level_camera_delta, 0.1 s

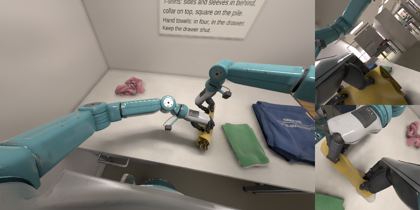R 264 440 330, 55 81 -18, -77 58 25, 2, tips 15 30 126, 21 47 125, 3 47 125. L 227 442 220, 58 79 -19, -76 61 24, 4, tips 14 -31 124, 21 -48 125, 3 -51 128. Base. Head 10 50. Camera 1395, 0 77 64, 100 0 0

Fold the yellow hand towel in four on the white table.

R503480497501498501498t505545479i496476486m502488493 L505479496501498501497t505462482i496525486m503517490 B500500500
